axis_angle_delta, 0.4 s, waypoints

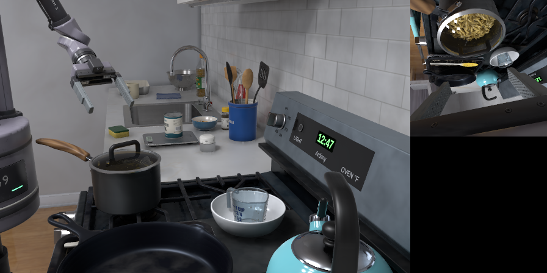R 330 236 1196, 76 -23 -61, 29 96 0, 110. Camera 1148 -543 1424, -53 80 -28, 84 55 -1

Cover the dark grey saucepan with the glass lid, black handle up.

done
